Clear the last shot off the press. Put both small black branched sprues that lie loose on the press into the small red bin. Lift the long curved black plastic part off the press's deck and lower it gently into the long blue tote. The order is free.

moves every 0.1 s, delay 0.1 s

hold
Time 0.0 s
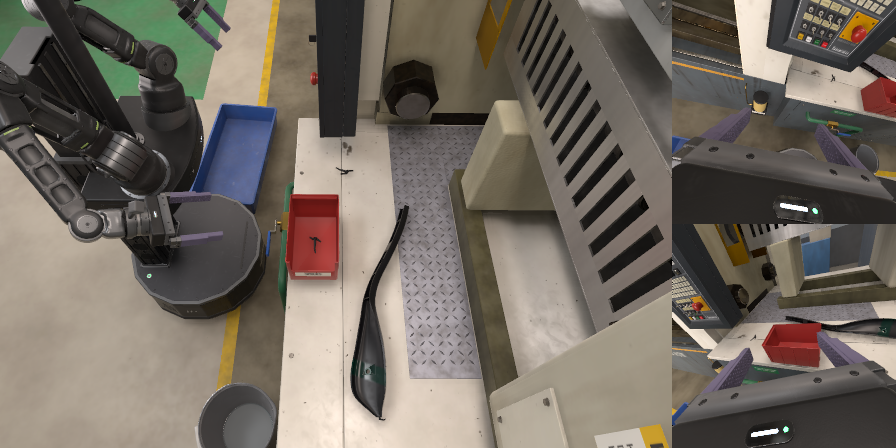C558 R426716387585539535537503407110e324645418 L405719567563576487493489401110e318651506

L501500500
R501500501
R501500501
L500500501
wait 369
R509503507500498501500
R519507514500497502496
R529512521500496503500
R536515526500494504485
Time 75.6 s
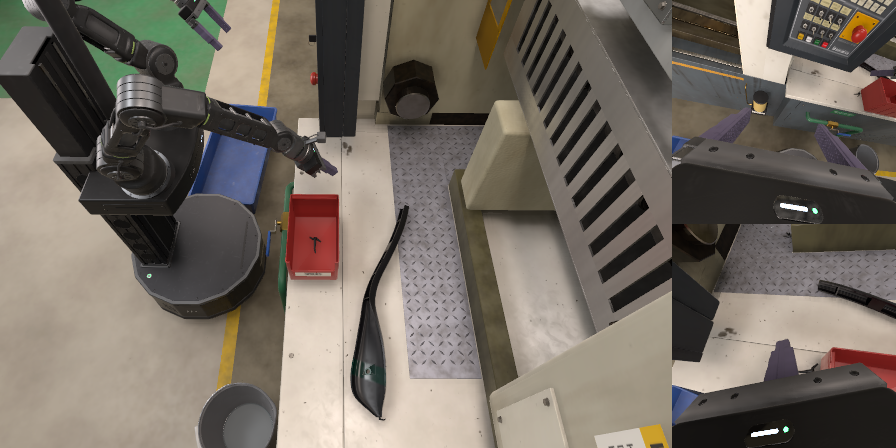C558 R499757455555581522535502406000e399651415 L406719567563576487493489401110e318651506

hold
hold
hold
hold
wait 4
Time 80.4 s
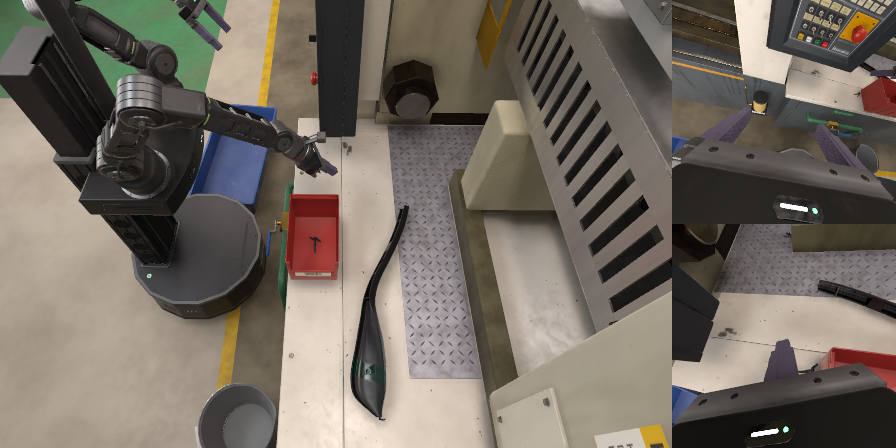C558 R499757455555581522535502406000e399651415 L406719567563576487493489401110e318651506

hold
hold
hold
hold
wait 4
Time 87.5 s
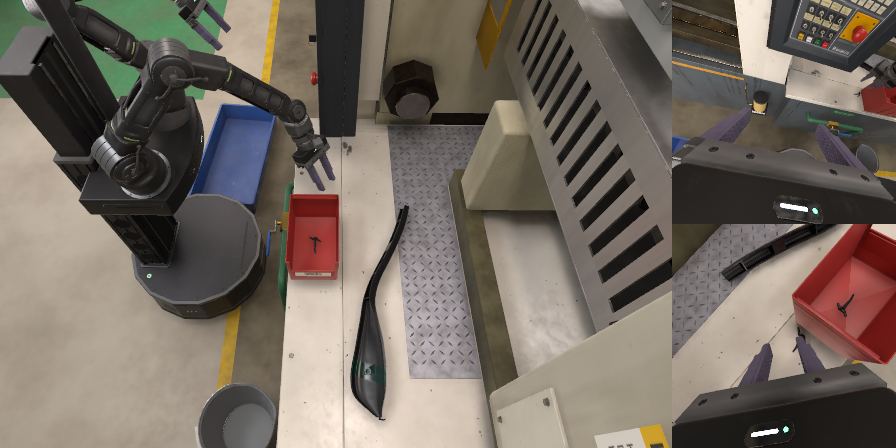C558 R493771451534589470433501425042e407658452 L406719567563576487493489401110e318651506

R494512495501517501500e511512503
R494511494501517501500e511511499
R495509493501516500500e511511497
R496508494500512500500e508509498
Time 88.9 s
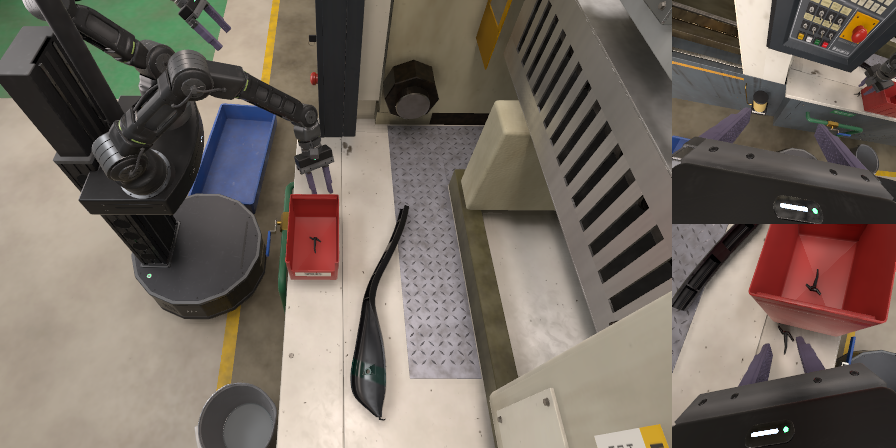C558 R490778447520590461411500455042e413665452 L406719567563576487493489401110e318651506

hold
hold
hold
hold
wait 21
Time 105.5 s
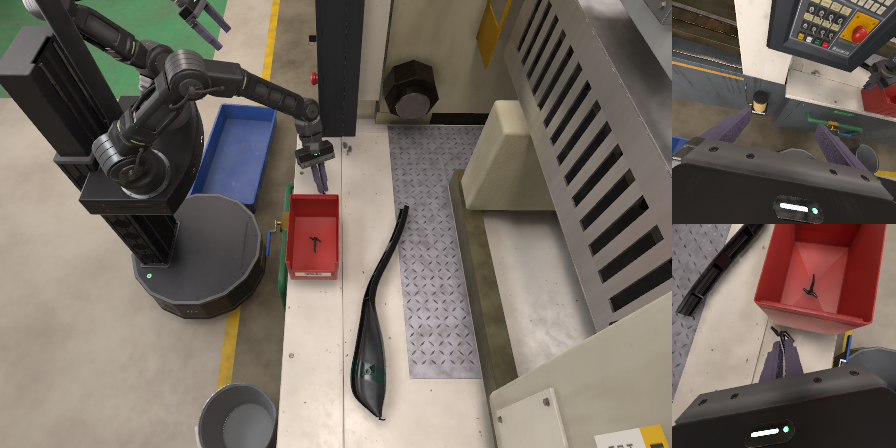C558 R490773448518590460409500458007e412663450 L406719567563576487493489401110e318651506

hold
hold
hold
hold
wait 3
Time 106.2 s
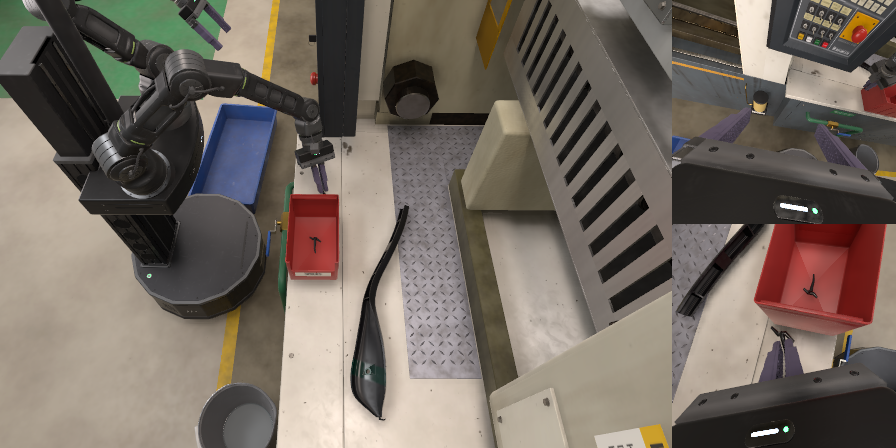C558 R490773448518590460409500458007e412663450 L406719567563576487493489401110e318651506

hold
hold
hold
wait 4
R499497500
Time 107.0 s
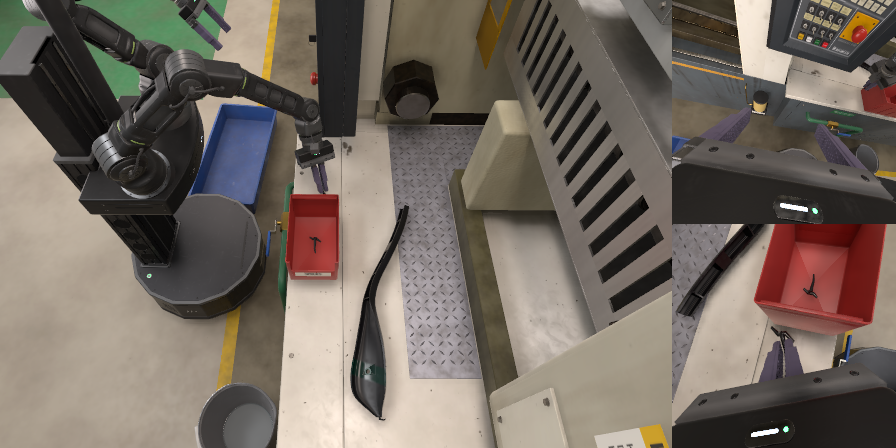C558 R490773448518590460409500458007e412663450 L406719567563576487493489401110e318651506

R499488502
R498477504501499500500
R496464504502496500500
R494457501503493501500
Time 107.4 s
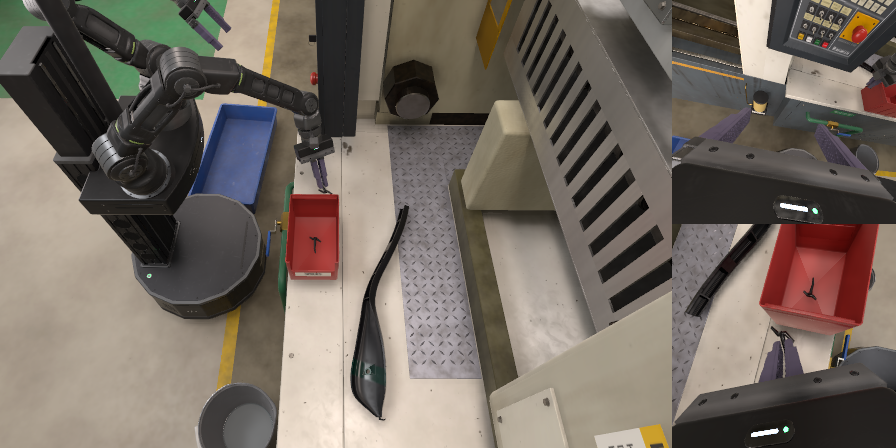C558 R489763449520590462411501455007e409658447 L406719567563577487493489401110e318651506

R493462487505490503500
R493472471506489504500
R494486458506489505500
R495497451505488505500
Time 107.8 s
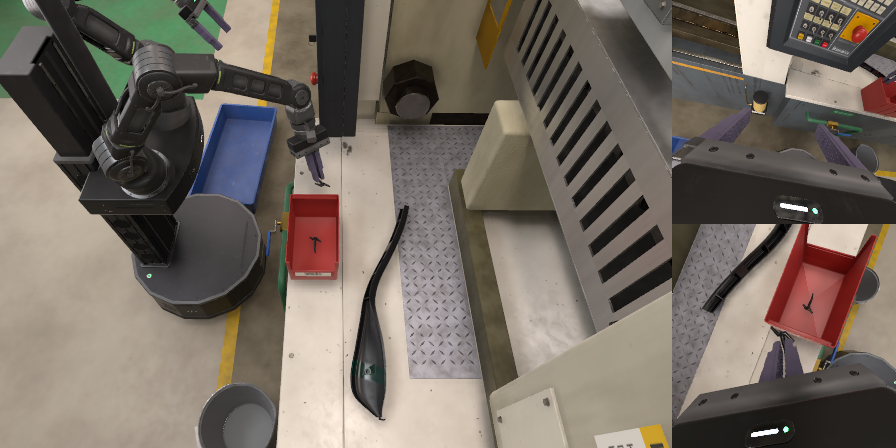C558 R486751438520594473419501441007e401650432 L406719567563576487493489401110e318651506

R495506450505488506500
R494513452505488506500
R493520454505487506500
R493524456505487506500
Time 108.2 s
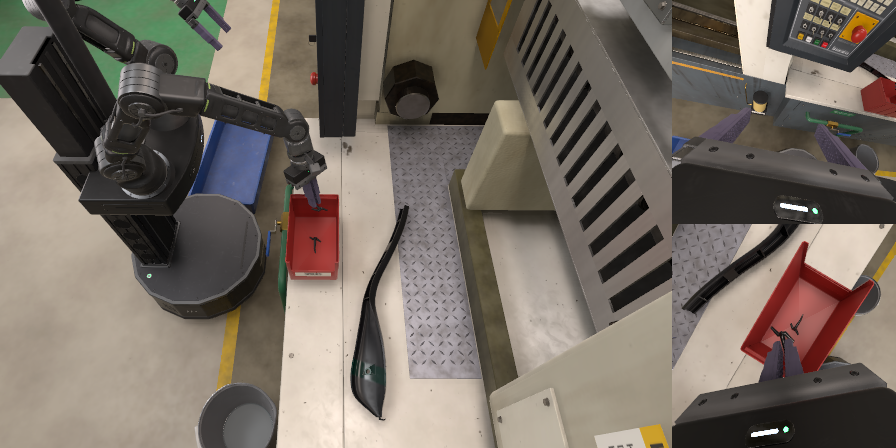C558 R484756417516598484432499427007e399651418 L406719567563576487493489401110e318651506

R497525457505488506500e508516467
R501525459504488506500e511522462
R506528465504489504500e514527466
R509532473503492503500e516529473
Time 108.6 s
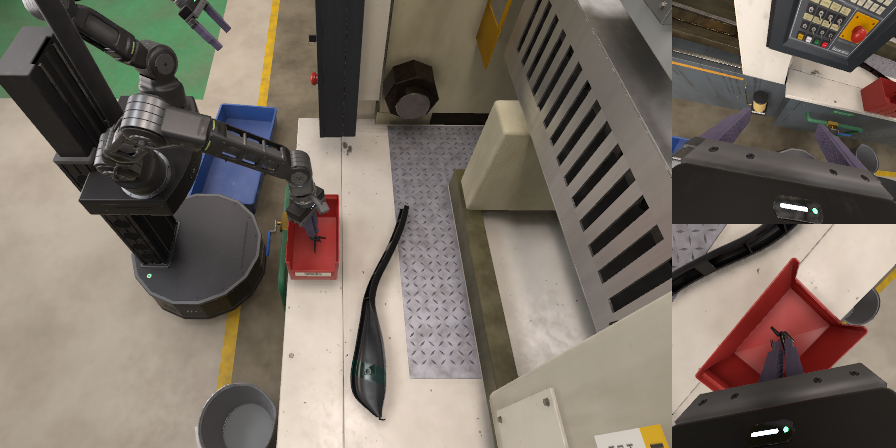C558 R484768400509599493446499416007e404660403 L406719567563576487493489401110e318651506

R506531484502496501500e513524482
R503526493501498500500e509516490
R501520499
R500515500500500500517
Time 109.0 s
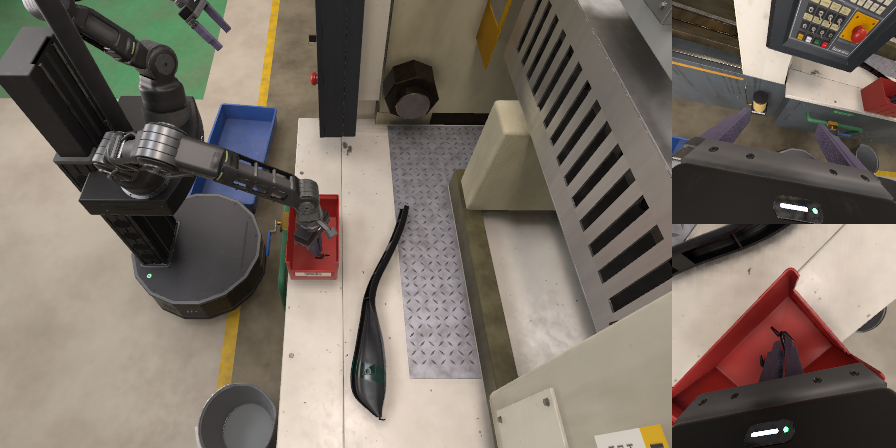C558 R486780395507600496450500413007e409668398 L406719567563576487493489401110e318651506

R499509500
hold
hold
R499499500
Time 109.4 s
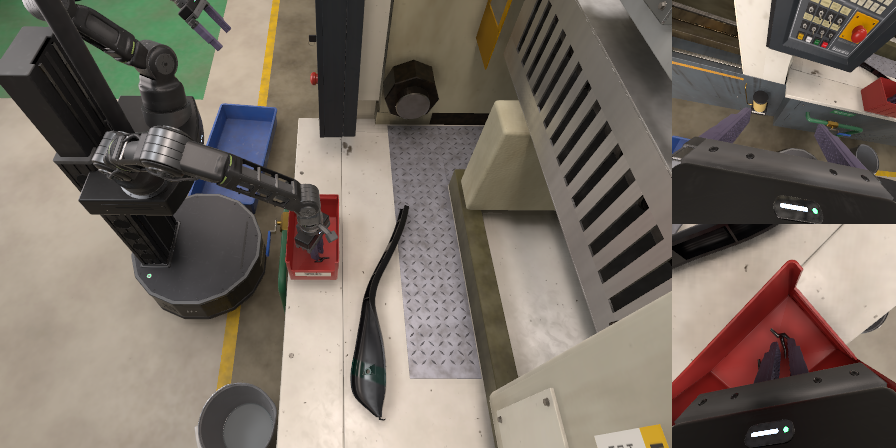C558 R486783395507600496450500414020e410670397 L406719567563576487493489401110e318651506

hold
hold
hold
hold
hold
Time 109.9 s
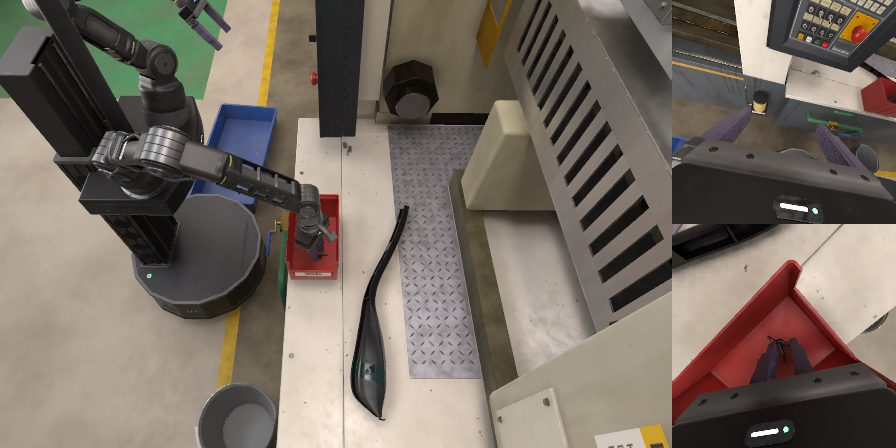C558 R486783395507600496450500414024e410669397 L406719567563576487493489401110e318651506

R499499501
R499499502
hold
hold
hold
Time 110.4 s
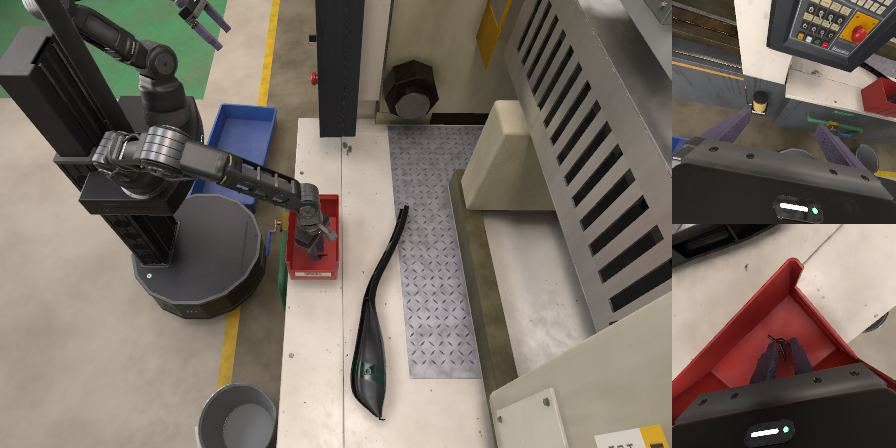C558 R486783396507600496450500414024e410669398 L406719567563576487493489401110e318651506

hold
hold
hold
hold
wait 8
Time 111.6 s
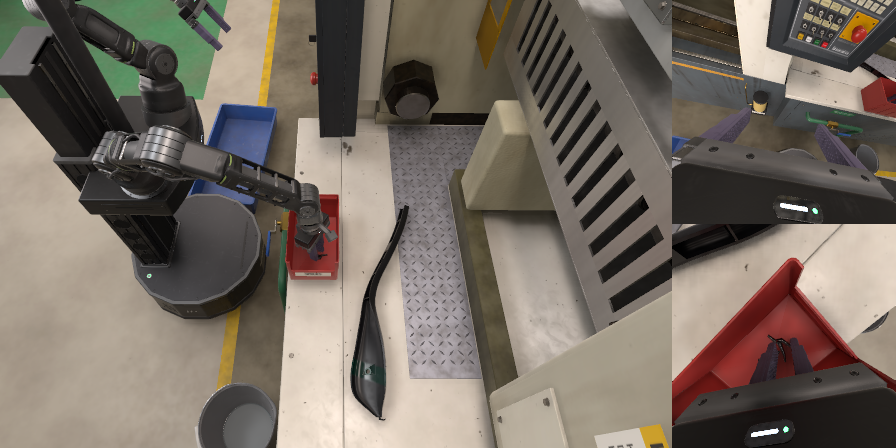C558 R486783396507600496450500414024e410669398 L406719567563576487493489401110e318651506

hold
hold
hold
hold
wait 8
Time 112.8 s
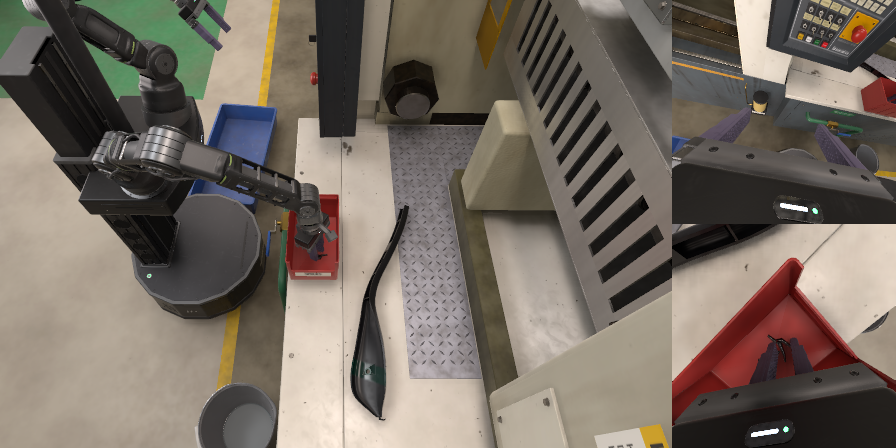C558 R486783396507600496450500414024e410669398 L406719567563576487493489401110e318651506

hold
hold
hold
hold
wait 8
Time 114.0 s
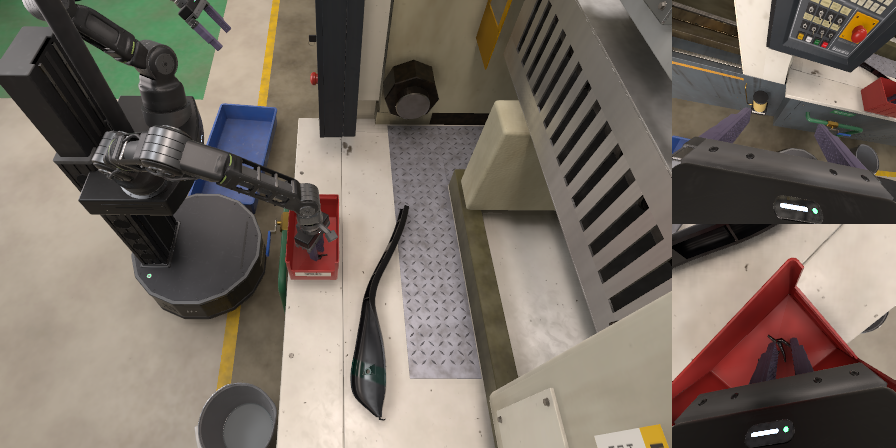C558 R486783396507600496450500414024e410669398 L406719567563576487493489401110e318651506

hold
hold
hold
hold
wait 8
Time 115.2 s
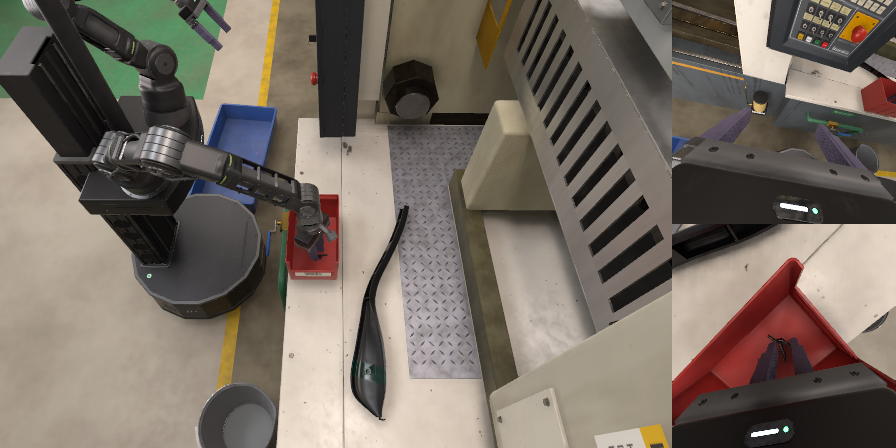C558 R486783396507600496450500414024e410669398 L406719567563576487493489401110e318651506

hold
hold
hold
hold
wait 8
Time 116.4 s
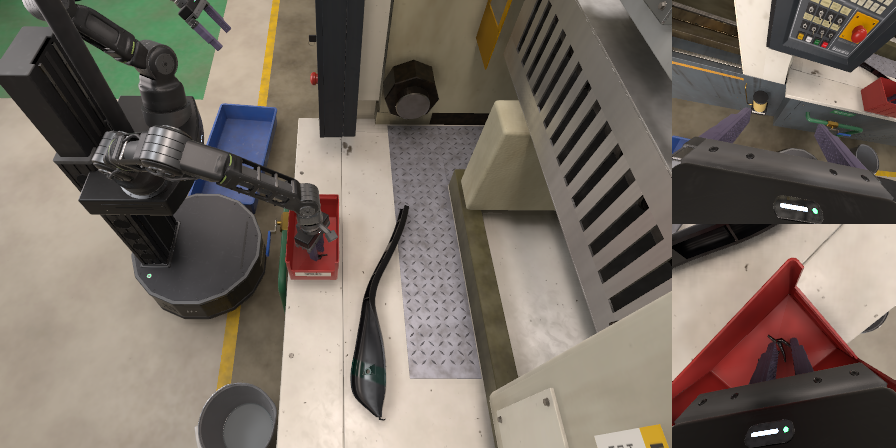C558 R486783396507600496450500414024e410669398 L406719567563576487493489401110e318651506

hold
hold
hold
hold
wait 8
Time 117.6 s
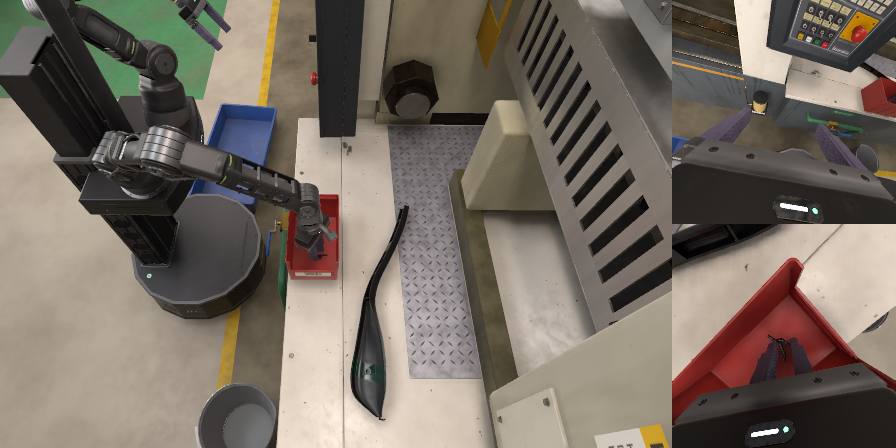C558 R486783396507600496450500414024e410669398 L406719567563576487493489401110e318651506

hold
hold
hold
hold
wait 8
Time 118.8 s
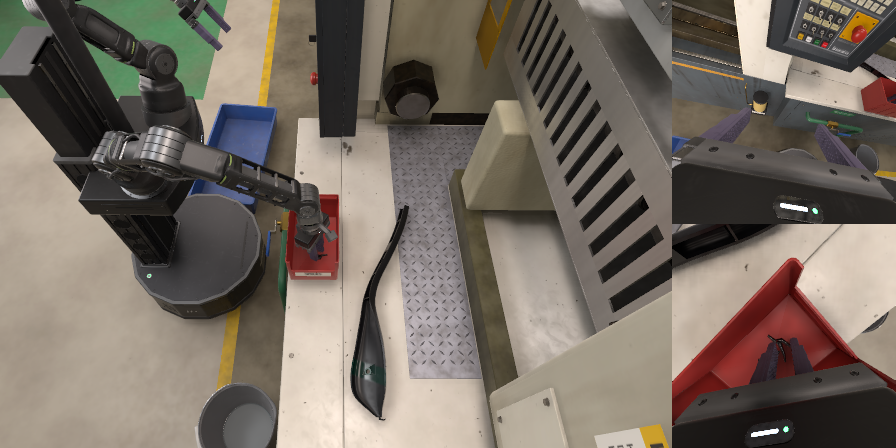C558 R486783396507600496450500414024e410669398 L406719567563576487493489401110e318651506

hold
hold
hold
hold
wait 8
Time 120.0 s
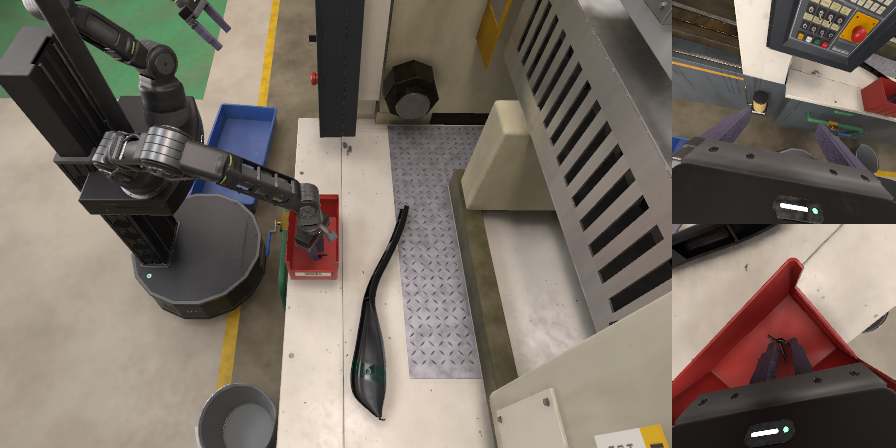C558 R486783396507600496450500414024e410669398 L406719567563576487493489401110e318651506

hold
hold
hold
hold
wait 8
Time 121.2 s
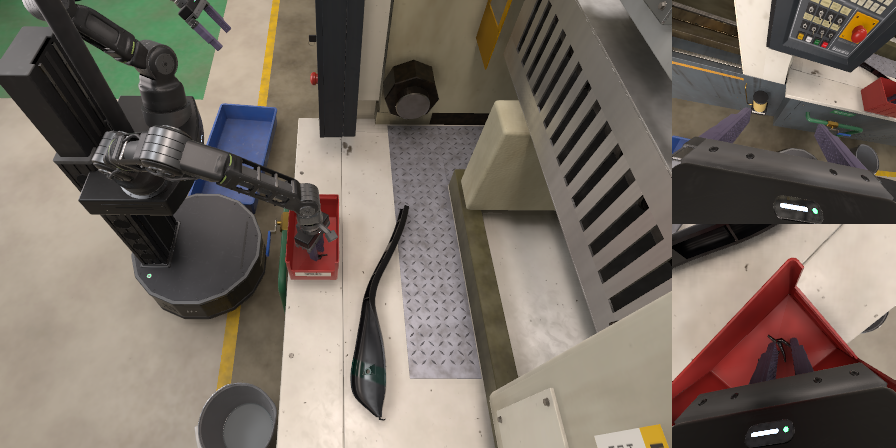C558 R486783396507600496450500414024e410669398 L406719567563576487493489401110e318651506

hold
hold
hold
hold
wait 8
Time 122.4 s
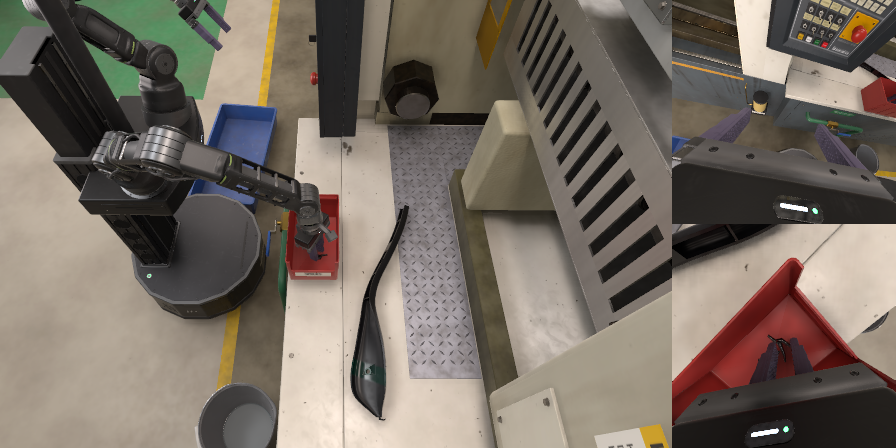C558 R486783396507600496450500414024e410669398 L406719567563576487493489401110e318651506

hold
hold
hold
hold
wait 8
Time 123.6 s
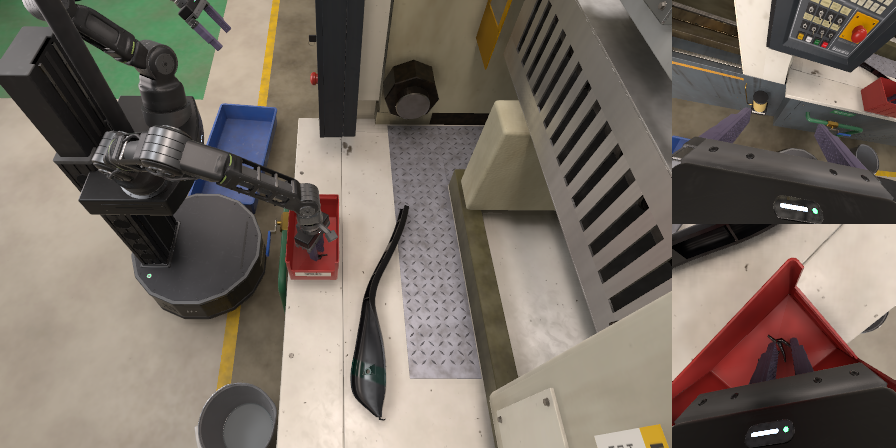C558 R486783396507600496450500414024e410669398 L406719567563576487493489401110e318651506

hold
hold
hold
hold
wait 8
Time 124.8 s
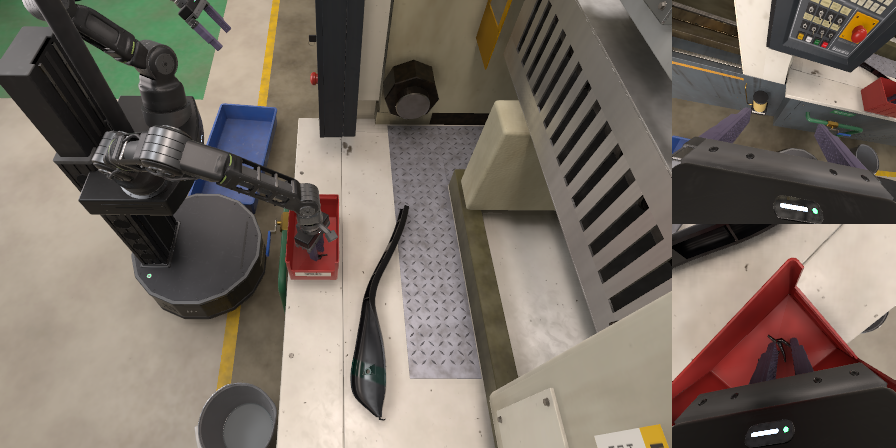C558 R486783396507600496450500414024e410669398 L406719567563576487493489401110e318651506

hold
hold
hold
hold
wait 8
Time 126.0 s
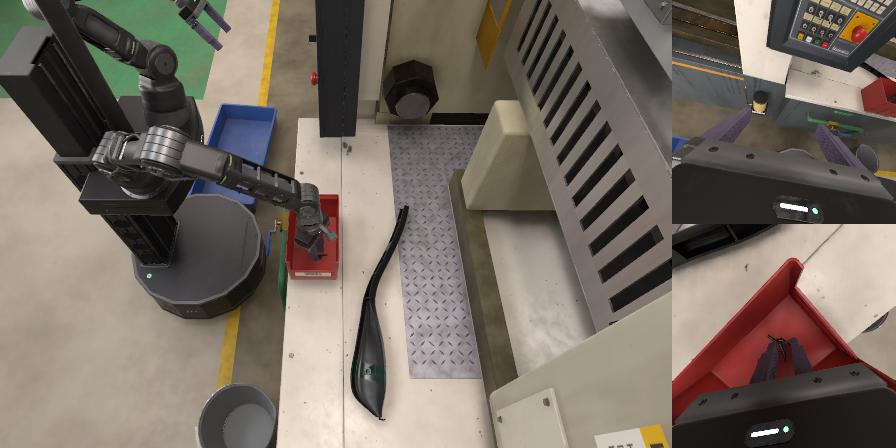C558 R486783396507600496450500414024e410669398 L406719567563576487493489401110e318651506

hold
hold
hold
hold
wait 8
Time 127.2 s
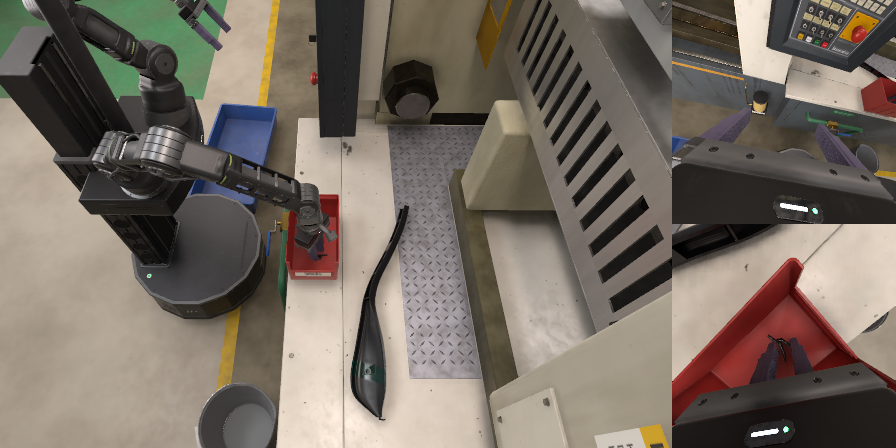C558 R486783396507600496450500414024e410669398 L406719567563576487493489401110e318651506

hold
hold
hold
hold
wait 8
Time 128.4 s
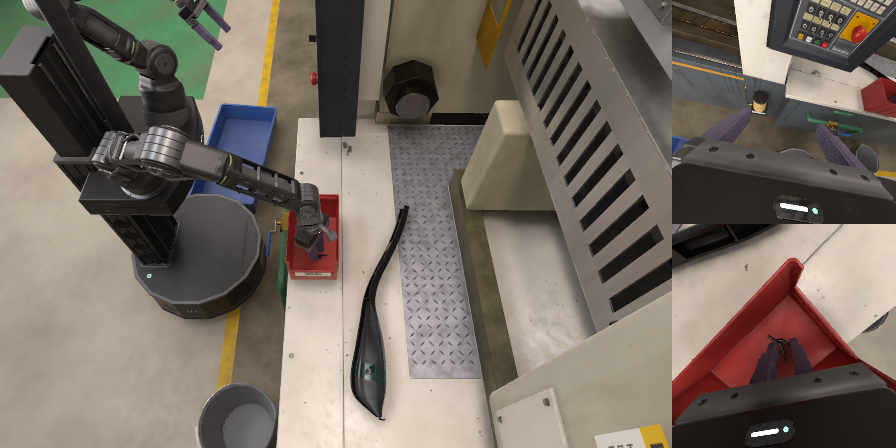C558 R486783396507600496450500414024e410669398 L406719567563576487493489401110e318651506

hold
hold
hold
hold
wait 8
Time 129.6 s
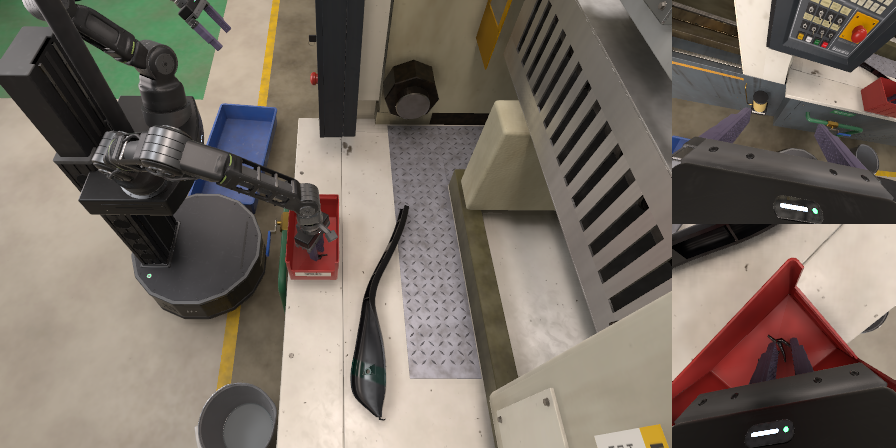C558 R486783396507600496450500414024e410669398 L406719567563576487493489401110e318651506

hold
hold
hold
hold
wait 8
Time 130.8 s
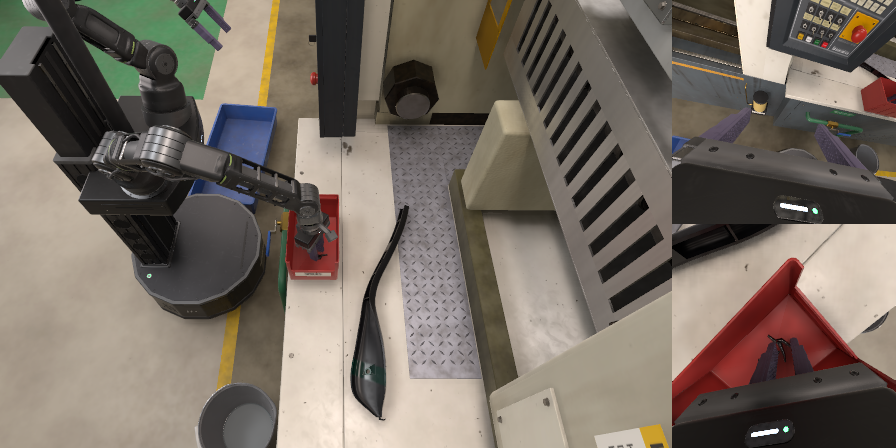C558 R486783396507600496450500414024e410669398 L406719567563576487493489401110e318651506

hold
R499498500 L500499500
R499489500499499500500 L505497496500503500500
R500477502499498500500 L511494490500507501500
R501463505499494500500 L519491483499511502500
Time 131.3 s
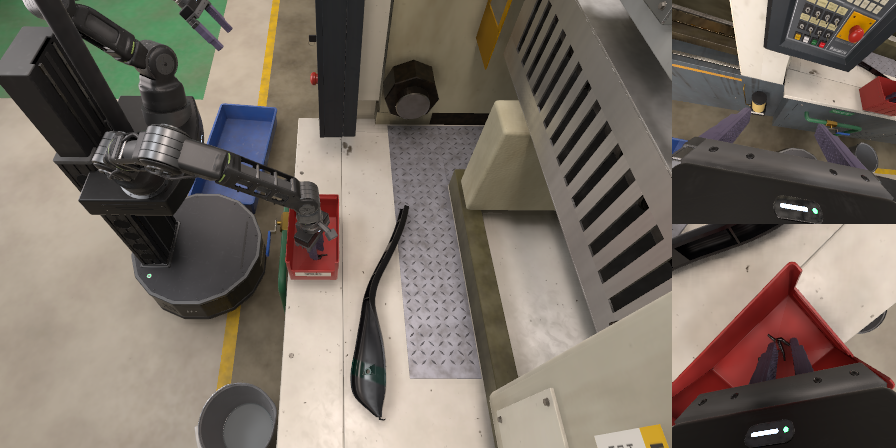C558 R486778396507600495451500413024e408667398 L409717565562577484488489401110e318650508

R501455506498490501500 L525490477499514502493
R502458506497487502500 L528490471500515501500
R504466503497484502500 L529491466501516500485
R507474496496482502500 L529493463501516499500
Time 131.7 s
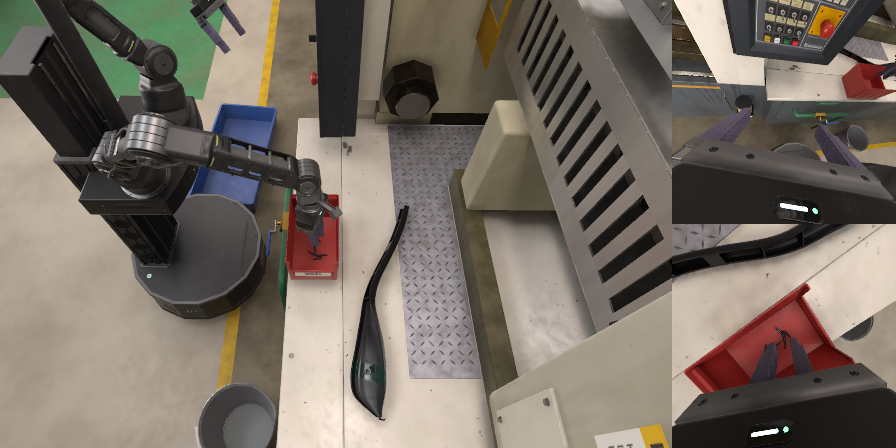C558 R487761398507600493469495405024e404662400 L421713552554579471466489407106e320646518

R508480490496482502509 L527495462501514499482
R510485485496482501500 L526497461501513498500
R512489479495483501517 L524499460501513497493
R514491477495483500500 L523500459501513497500
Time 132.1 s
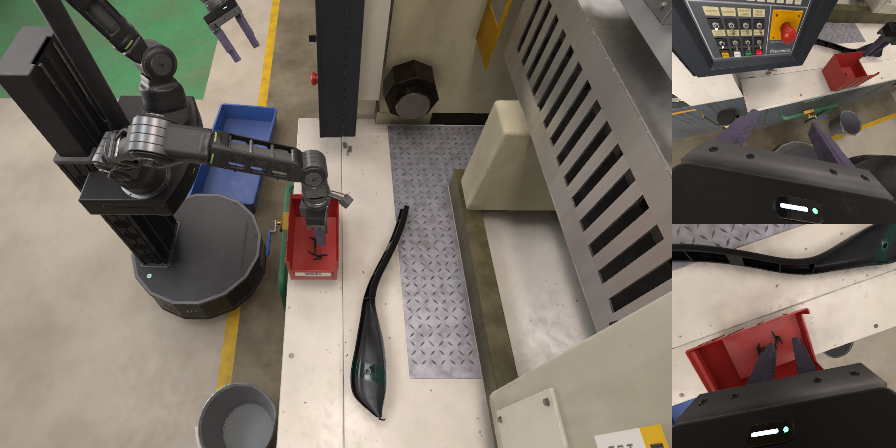C558 R492754391507599488496489401037e406664399 L432712534548579462447491416081e323643527

R515492476495482500510 L523500459501512497493
R515492475495482499500 L523500459501511496500
R516493475495482499508 L522500459502511496496
R517494477495483499500 L521500458502511496500
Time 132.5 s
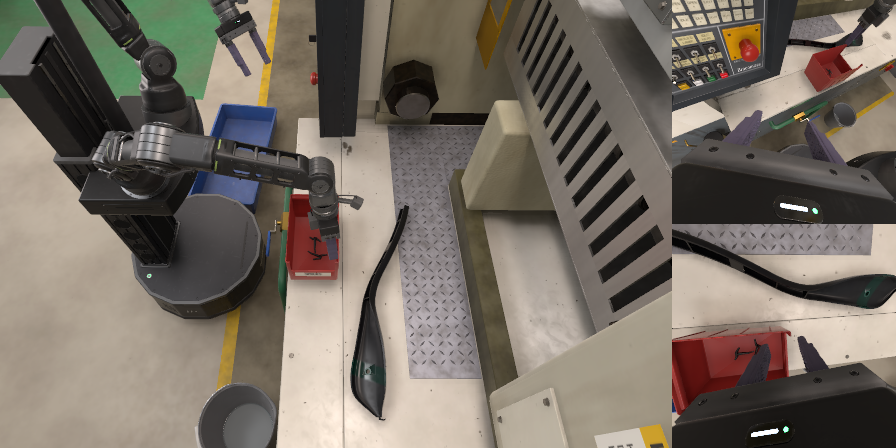C558 R499751380511598484523482404056e409668397 L442713516544578456433496426070e331640535

R517495479496483499507 L522500458501511496500
R516496481496482498500 L521500459501511496500
R516498482496482497507 L520500459501510496500
R515501483496482497500 L520500458501510495500
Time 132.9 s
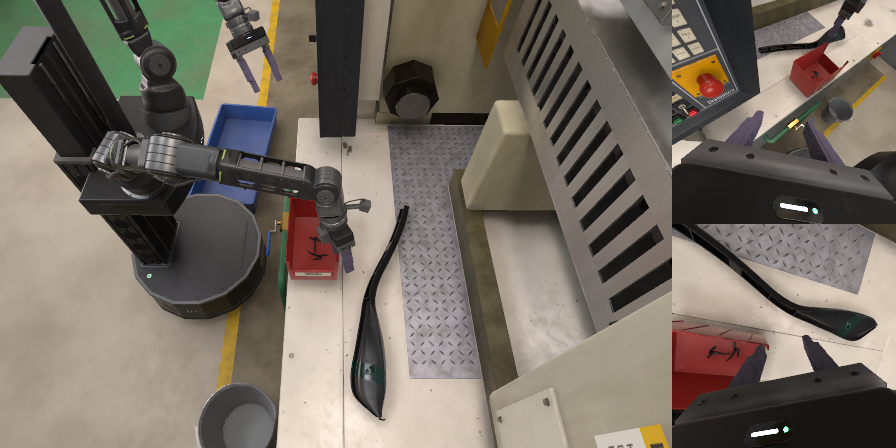C558 R507750371518597482547475415070e411673395 L451713497539578451421501438070e344638543

R515504485496482498505 L521500458501510495500
R514507487496483498500 L520499458500509495500
R513510489496483497500 L519499458500509495500
R511512491497482497500 L519498458500509494500
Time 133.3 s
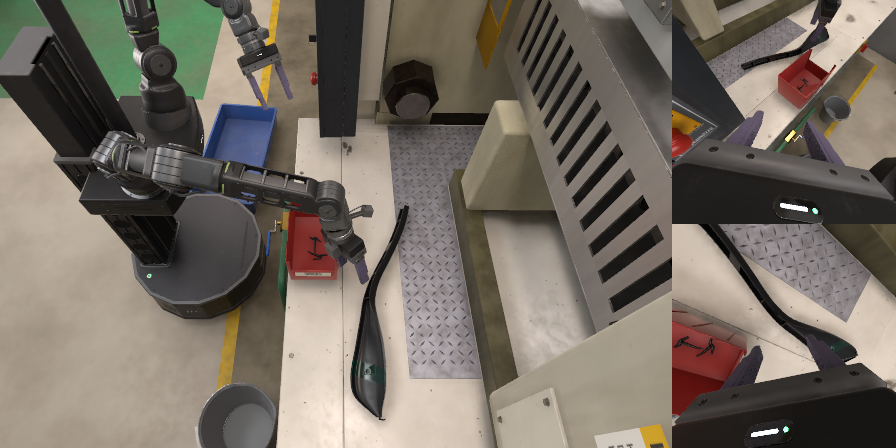C558 R513753365526595482567469433075e413679392 L460714478536576446413507451070e363639554

R510514492497482497500 L520497457500508493500
R508517493498482497500 L520497456500508493500
R507518495498482497500 L520499456500508494500
R506519496498482497500 L520500457500507494500
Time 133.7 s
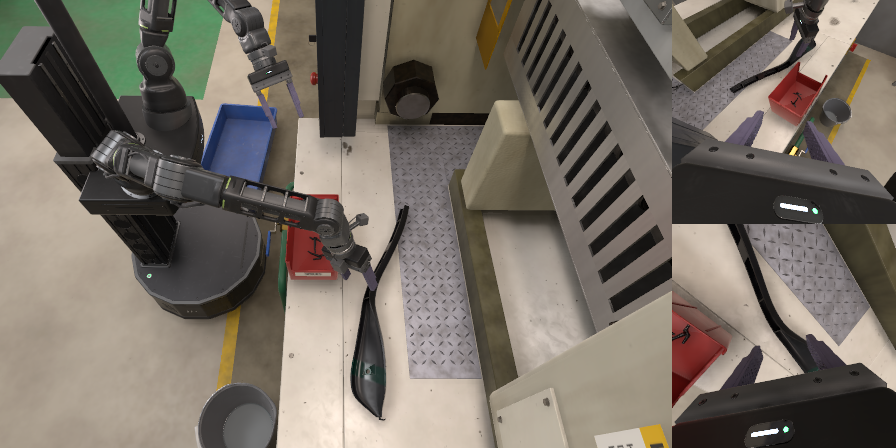C558 R517761361533593487582464455075e413684388 L469713458535573442408515463070e386647558

R506520497498482497500 L520500459500507494500
R505520496498483497500 L518500461500506494500
R504518497499485497500 L517500465500505494500
R502514499499488497500 L513499473500504495500
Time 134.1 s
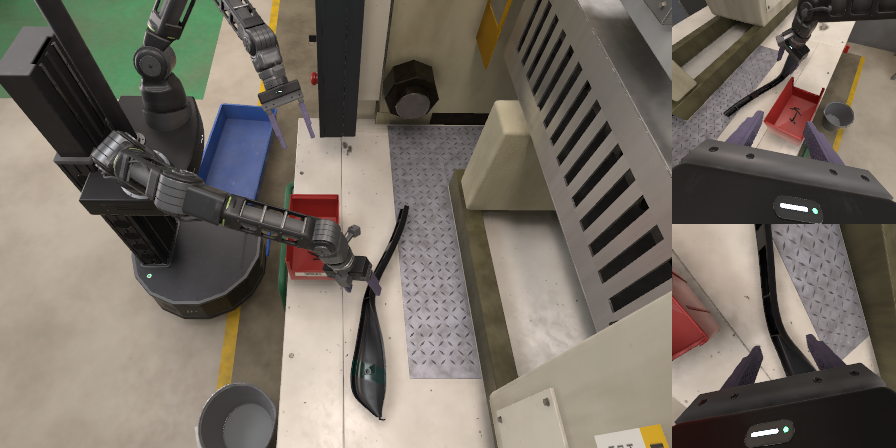C558 R520770360540592494589460478075e412691384 L476713440535571439407522472070e401652549

R502509499499491498500 L509499483500503496500
L504499493e509507496
Le505505500
hold
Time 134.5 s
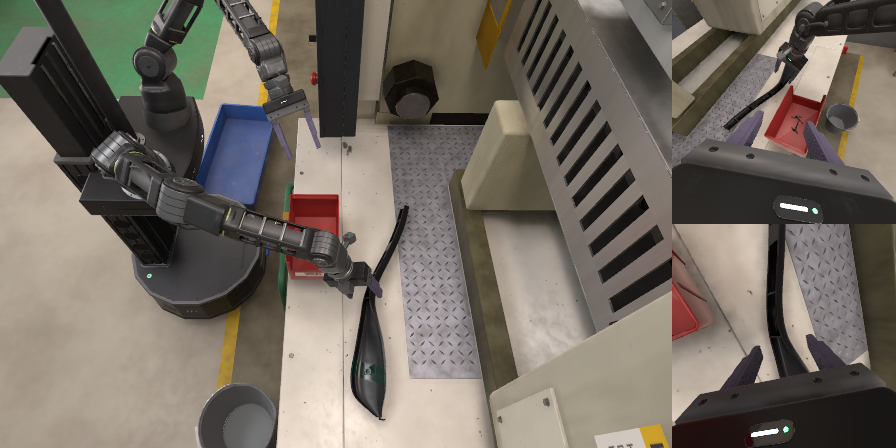C558 R521773359541591497590458486075e412693382 L479713435535570438407525475070e405655546

L499499501
hold
hold
R499499501 L499499502
hold
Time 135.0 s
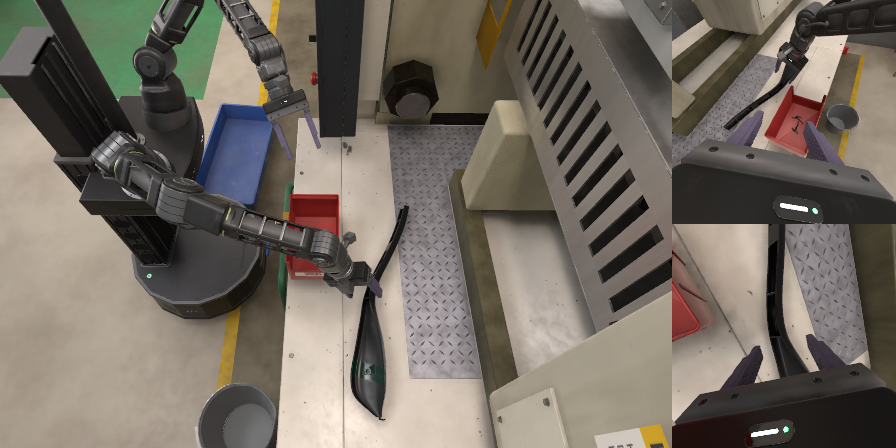C558 R521773359541591497590459485075e412693382 L479713435536570438407525475070e405655546

hold
hold
hold
hold
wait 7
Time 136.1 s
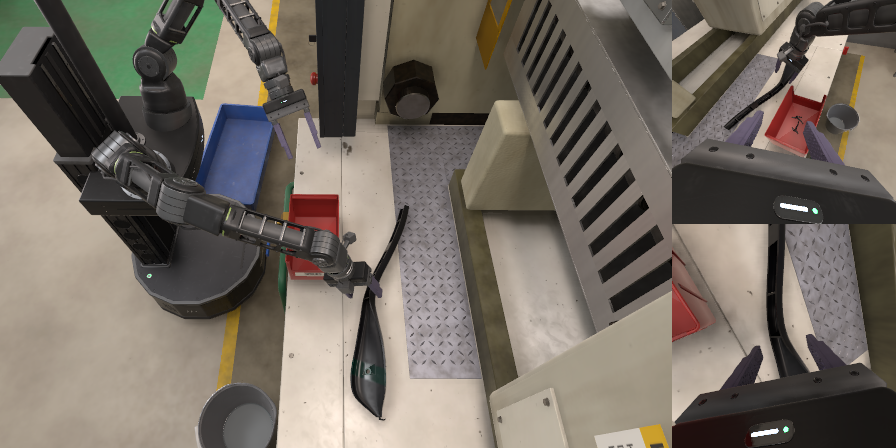C558 R521773359541591497590459485075e412693382 L479713435536570438407525475070e405655546

hold
hold
hold
hold
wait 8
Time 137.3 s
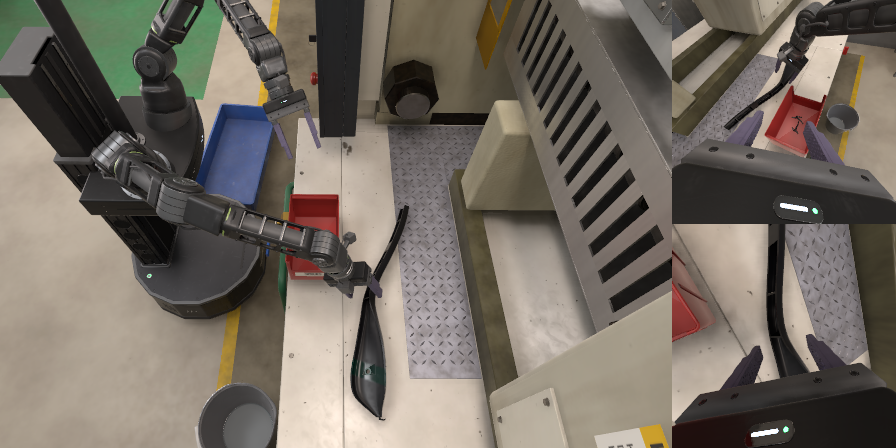C558 R521773359541591497590459485075e412693382 L479713435536570438407525475070e405655546

hold
hold
hold
hold
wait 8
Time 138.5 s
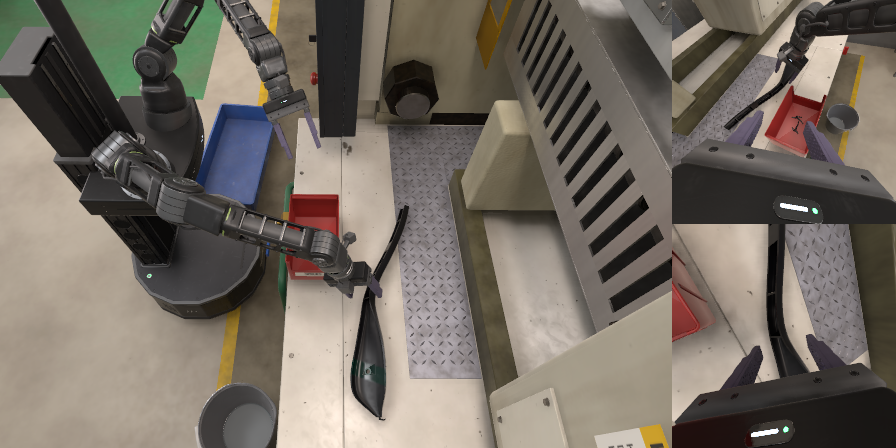C558 R521773359541591497590459485075e412693382 L479713435536570438407525475070e405655546

hold
hold
hold
hold
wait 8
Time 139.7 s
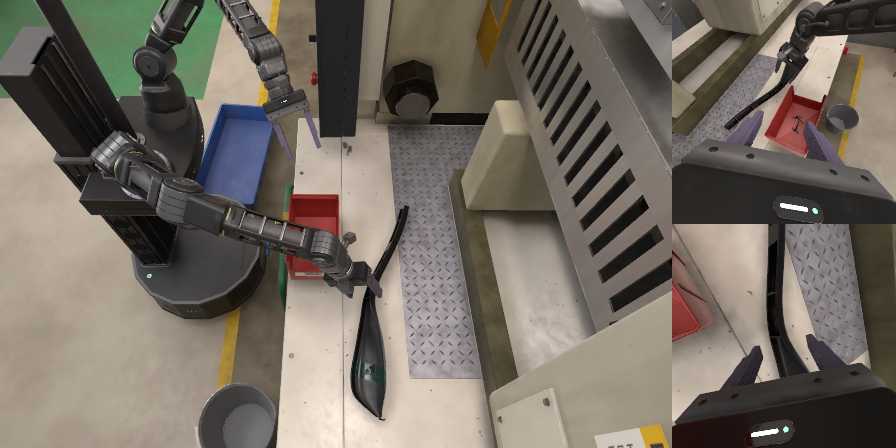C558 R521773359541591497590459485075e412693382 L479713435536570438407525475070e405655546

hold
hold
hold
hold
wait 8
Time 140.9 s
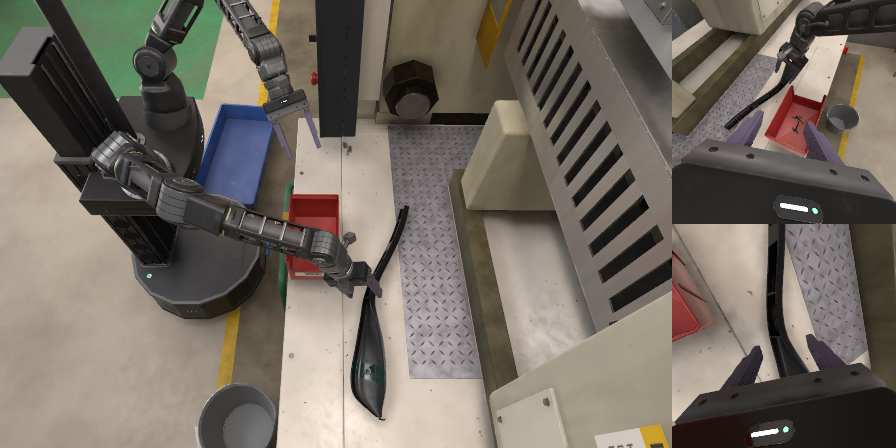C558 R521773359541591497590459485075e412693382 L479713435536570438407525475070e405655546

hold
hold
hold
hold
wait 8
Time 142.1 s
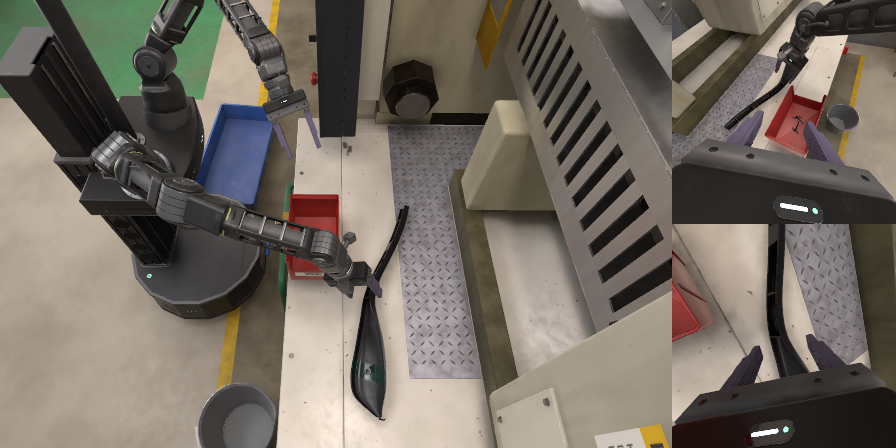C558 R521773359541591497590459485075e412693382 L479713435536570438407525475070e405655546

hold
hold
hold
hold
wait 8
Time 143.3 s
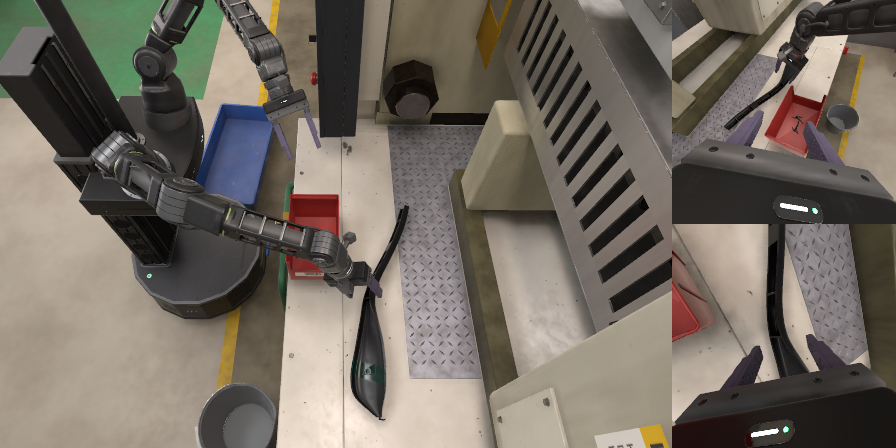C558 R521773359541591497590459485075e412693382 L479713435536570438407525475070e405655546

hold
hold
hold
hold
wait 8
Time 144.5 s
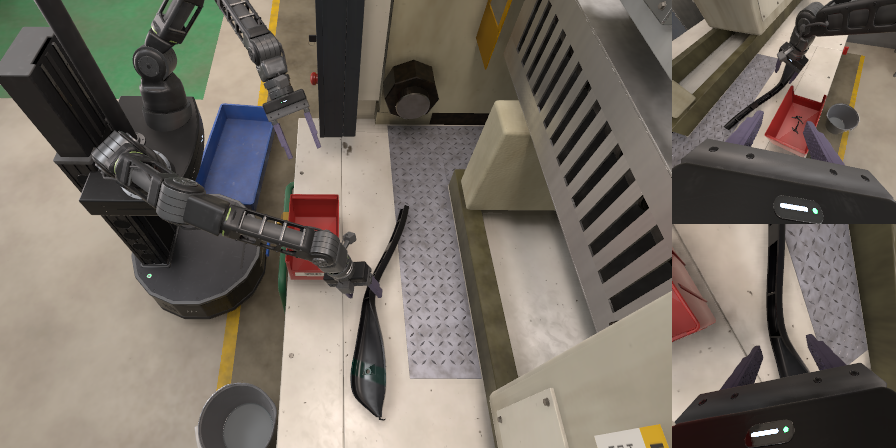C558 R521773359541591497590459485075e412693382 L479713435536570438407525475070e405655546

hold
hold
R501508501500499500492
R503517501500499500483
R504521501500499500500e508516505 L499499501
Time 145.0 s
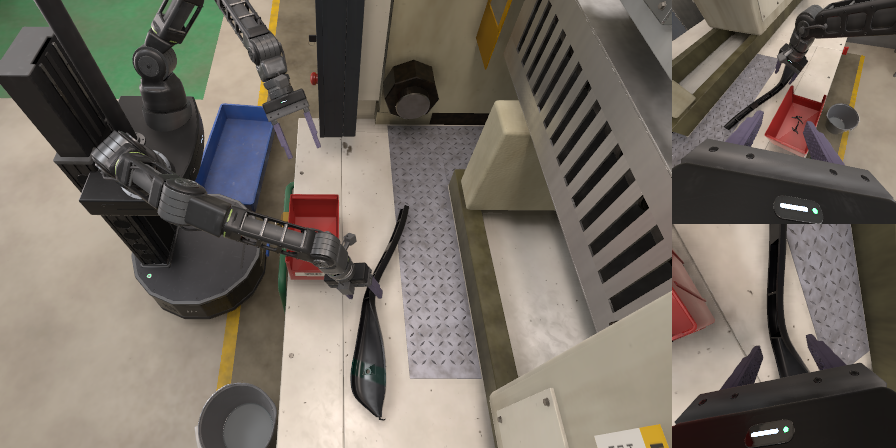C558 R522777359541591497590459486075e413697383 L479713435536570438407525475070e405655546

R504520501500499499500e508514505
R504516500
R505511500
R505508501
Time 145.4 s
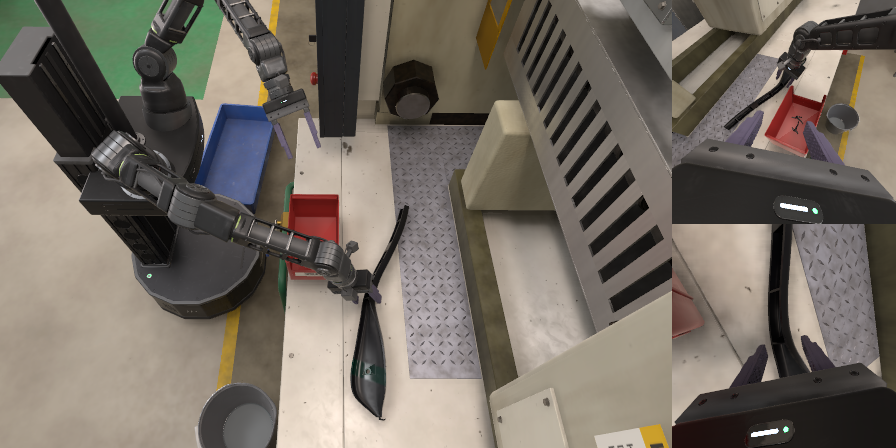C558 R524784359542591498590458487058e417703385 L479713435536570438407525475070e405654546

R504507501
R503505500
R501503500
R500501501
